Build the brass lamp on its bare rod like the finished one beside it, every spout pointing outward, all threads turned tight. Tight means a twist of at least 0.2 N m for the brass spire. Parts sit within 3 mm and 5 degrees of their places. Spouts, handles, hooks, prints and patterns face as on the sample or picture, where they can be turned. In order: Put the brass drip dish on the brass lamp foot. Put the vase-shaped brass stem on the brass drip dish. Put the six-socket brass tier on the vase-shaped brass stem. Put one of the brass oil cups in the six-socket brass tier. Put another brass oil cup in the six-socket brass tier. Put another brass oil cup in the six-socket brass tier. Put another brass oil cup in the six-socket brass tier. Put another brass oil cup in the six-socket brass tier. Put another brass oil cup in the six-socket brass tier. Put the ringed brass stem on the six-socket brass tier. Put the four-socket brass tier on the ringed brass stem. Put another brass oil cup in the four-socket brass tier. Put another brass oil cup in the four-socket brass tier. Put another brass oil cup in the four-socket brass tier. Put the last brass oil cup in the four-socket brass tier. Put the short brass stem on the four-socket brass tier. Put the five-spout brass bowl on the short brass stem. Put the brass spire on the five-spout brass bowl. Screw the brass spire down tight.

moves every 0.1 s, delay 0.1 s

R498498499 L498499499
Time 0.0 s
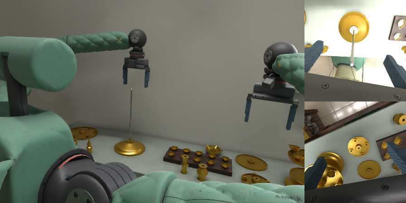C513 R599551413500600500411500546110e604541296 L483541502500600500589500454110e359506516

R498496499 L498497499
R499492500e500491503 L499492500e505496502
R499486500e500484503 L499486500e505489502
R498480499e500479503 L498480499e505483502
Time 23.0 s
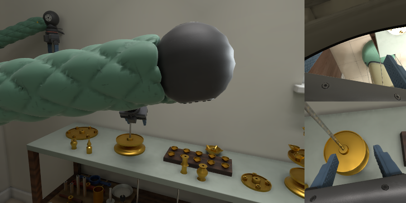C513 R493576478510571570599499487064e516499320 L350516573500600500567500426110e237514554

R554490470500494501500
R551508467500492500500
R547521466501491500500e495523471
R545529466500491500500e496526475
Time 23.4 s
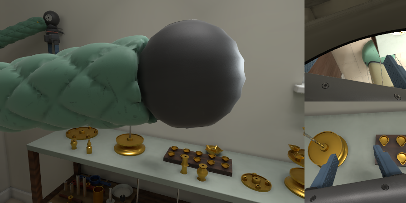C513 R515574465502571571600500497064e512506302 L350516573500600500567500426110e237514554

R545532466500491500500e497530480
R547530467500491500500e497528482
R549525468500491499500
R553514472500491499500
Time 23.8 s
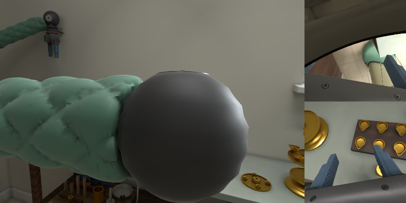C513 R535587451493570571600501510064e510518292 L350517573500600500567500426110e237514554

R555509475500491500500
R547514481500493500500
R534522487e506510512
R518523493500499499500e506506513
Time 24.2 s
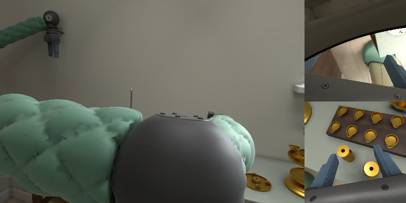C513 R556594441485571569598501521064e511525293 L350516573500600500567500426110e237514554

R506517498500499499500
R499510499
hold
hold
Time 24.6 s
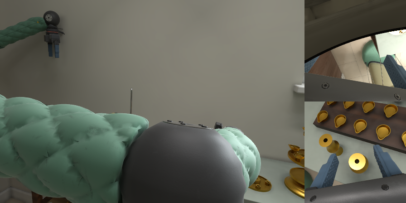C513 R559601440484571569598500522064e511526294 L351516573500600500567500426110e237514554

R499498500
hold
hold
R499498500
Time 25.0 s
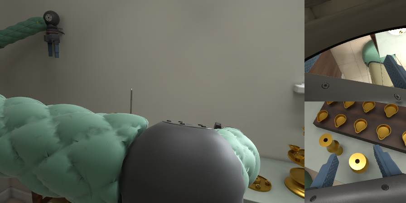C513 R559601440484571569598500522064e512526294 L350516573500600500567500426110e237514554

R498498501
hold
hold
hold
R500506498
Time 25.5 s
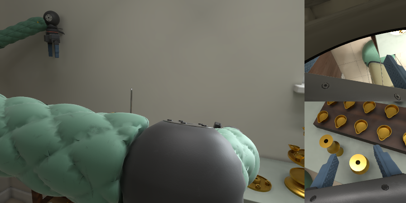C513 R558601441484571569598500522064e512526294 L350516573500600500567500426110e237514554

R500514497
R499523498
R499527499
R499524499
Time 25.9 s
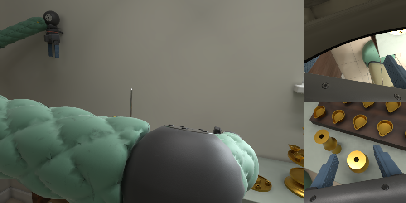C513 R558608440484571569598500522064e512529296 L350516573500600500567500426110e237514554

R500517499
R499510499
R499505499
hold
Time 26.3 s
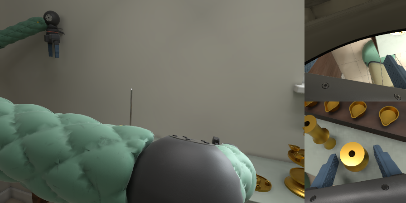C513 R559616440484571569598500522064e513532296 L351516573500600500567500426110e237514554

hold
R499499500500500500460
R499499500500500500460
R500499499500500500460
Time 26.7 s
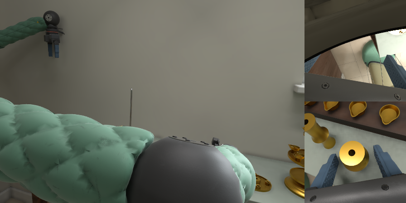C513 R558616440484571569598500522052e513532297 L350516573500600500567500426110e237514554

R500498499500500500490
R499498499500500500490
R499498499500500500490
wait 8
R499494499e503498506
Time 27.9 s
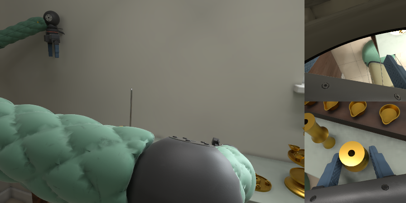C513 R559616440484571569598500522049e513532297 L350516573500600500567500426110e237514554

R499489499e501495505
R498476499e500491501
R496464500
R488450502
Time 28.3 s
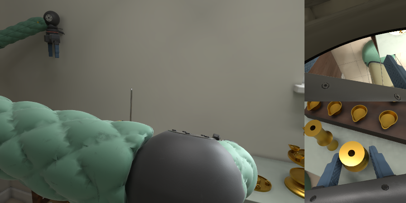C513 R558608440484571569598500522049e512528295 L351516573500600500567500426110e237514554

R478442505500499500500
R472440507500498500500e497483495
R469439509501497500500e498480499
R469441509501497501500
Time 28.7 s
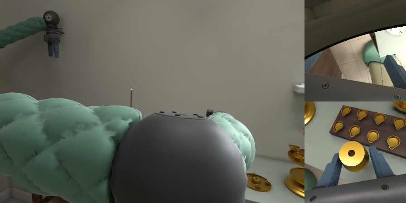C513 R548584443483571569597500524049e510520290 L350516573500600500567500426110e237514554

R468441510500497501500
R466444512500497500500
R463448515500497500500
R459452520500497500500e504479515
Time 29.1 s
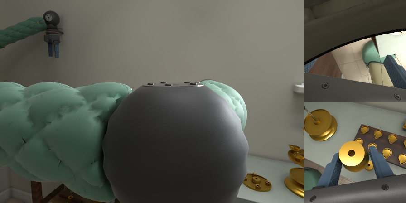C513 R533561449480571568596500528049e509514290 L350516573500600500567500426110e237514554

R455457524500497500500e506477522
R451462529501497500500e507476528
R451471532501497500500e508478532
R450477535500497500500e509478538
